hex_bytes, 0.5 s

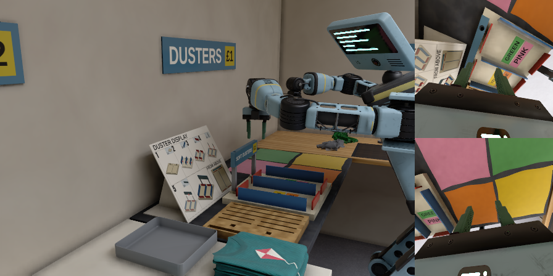R 434 330 1785, 0 100 -1, 48 1 88, 50. L 204 317 1481, 0 100 1, 96 0 -30, 50. Base. Camera 551, 0 21 98, 100 1 0

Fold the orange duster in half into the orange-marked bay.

7AA6D29567F87FC8328C1A92B6689F81280C42C8AE800800800
